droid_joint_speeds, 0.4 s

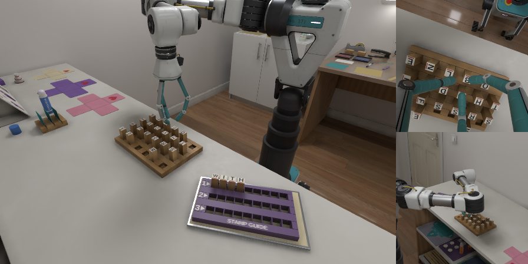R joints 107 63 -101 130 94 -86 -8, 485 -252 92, 0 0 -100, 28 96 0, 27, tips 0 -19 199, 17 10 200, -18 10 200. Torso joints 282. Base. Camera 950 221 477, -66 -51 -56, -61 79 0

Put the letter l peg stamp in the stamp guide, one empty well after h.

[-0.07, 0.09, -0.02, 0.00, -0.08, 0.02, -0.36, 0.84, 0.000, 0.000, 0.000, 0.000, 0.000, 0.000, 0.000, 0.000, 0.000, 0.000, 0.000, 0.000, 0.000]
